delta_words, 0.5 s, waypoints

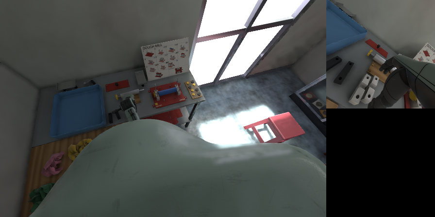R -258 866 458, 0 100 0, -29 0 96, 101, tips 19 -4 149, 31 116 150, 8 117 150, -13 49 80. Base. Camera 1751, 0 89 45, 100 0 0

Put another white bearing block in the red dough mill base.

R left 4 down 13 near 3 tipaway 0t500500500i500500500m500500500r500499499 B500500500
